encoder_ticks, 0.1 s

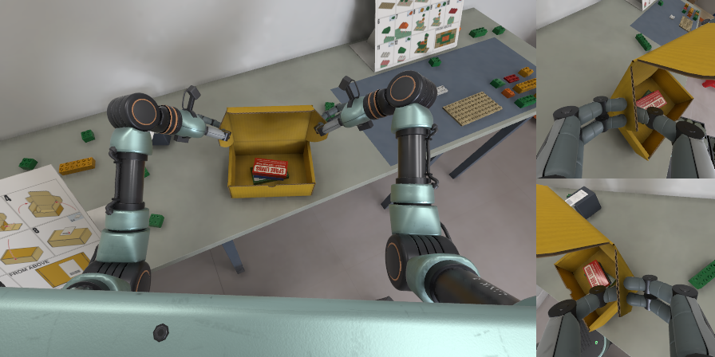R joints 24 4 92 42 -94 50, 595 -118 173, 29 61 -74, 80 -57 -16, 0, tips 0 -11 129, 12 6 130, -12 8 131. L joints 13 6 107 39 -88 68, 566 136 173, 44 -55 -71, -60 -77 23, 2, tips 0 13 131, 12 -7 131, -12 -6 130. Torso joints 702. Base. Head 2 60. Camera 120 2 707, 50 2 -87, 3 -100 0
2326,2093,3096,2524,980,2612,0,0,-11,129,12,6,130,-12,8,131,2199,2116,3264,2493,1052,2818,2,0,13,131,12,-7,131,-12,-6,130,702,0,0,2048,2070,2730

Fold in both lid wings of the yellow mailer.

2263,2095,3142,2568,1056,2728,0,0,-7,128,12,3,129,-12,3,129,2136,2094,3303,2487,1137,2899,0,0,7,127,12,-2,129,-12,-2,129,702,0,0,2048,2070,2730
